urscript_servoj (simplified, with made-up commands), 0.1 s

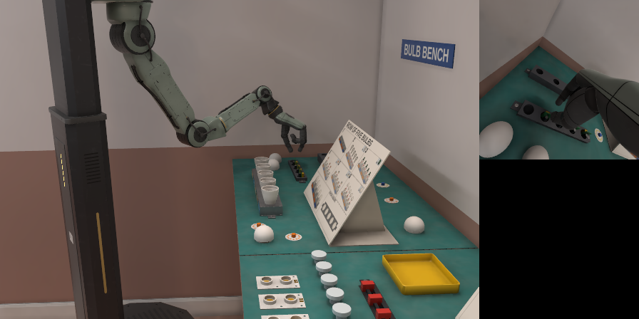R joints -6 26 88 -27 -82 39, 738 -10 85, 6 -5 -100, 80 -60 7, 7, tips 19 37 148, 21 75 150, 8 52 90, -14 49 80. Torso joints 640. Base. Camera -460 -1529 593, 50 82 -28, 85 -53 -2
servoj([-0.1103, 0.4488, 1.5283, -0.4761, -1.4301, 0.6867])
rq_move(239)
set_thumb([0.019, 0.037, 0.148])
set_index([0.021, 0.075, 0.150])
set_middle([0.008, 0.052, 0.090])
set_ring([-0.014, 0.049, 0.080])
set_torso([0.640])
set_base([0.000, 0.000, 0.0000])

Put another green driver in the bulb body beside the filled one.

servoj([-0.1097, 0.4423, 1.5249, -0.4760, -1.4171, 0.6928])
set_thumb([0.019, 0.038, 0.149])
set_middle([0.008, 0.052, 0.089])
set_ring([-0.014, 0.049, 0.079])
set_base([0.000, 0.000, -0.0001])
